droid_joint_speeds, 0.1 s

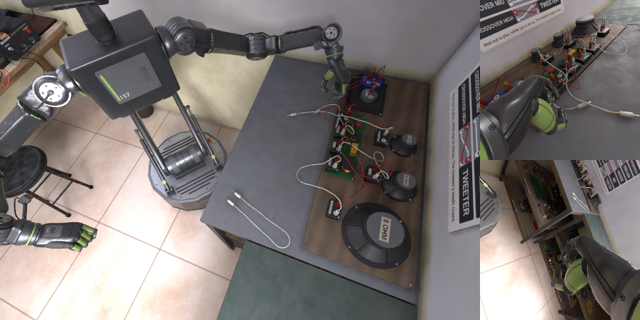R joints 30 72 -25 99 102 -71 -67, 446 -362 59, 21 -6 -98, 24 97 0, 11, tips 18 28 107, 18 65 107, 7 44 74, -10 40 66, -22 39 59. L joints 3 59 42 63 77 -85 -23, 374 647 56, 11 -38 -92, -98 -21 -3, 10, tips 18 -29 106, 18 -65 108, 6 -43 74, -10 -40 66, -21 -39 60. Torso joints 302. Base. Camera 823 75 807, -45 15 -88, 48 87 -9

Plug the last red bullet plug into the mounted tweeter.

[0.00, 0.00, 0.00, 0.00, 0.00, 0.00, 0.00, 0.88, 0.000, 0.000, 0.000, 0.000, 0.000, 0.000, 0.000, 0.000, 0.000, 0.000, 0.000, 0.000, 0.000, 0.000, 0.000, 0.00, 0.00, 0.00, 0.00, 0.00, 0.00, 0.00, 0.89, 0.000, 0.000, 0.000, 0.000, 0.000, 0.000, 0.000, 0.000, 0.000, 0.000, 0.000, 0.000, 0.000, 0.000, 0.000, 0.000, 0.000, 0.000, 0.00]
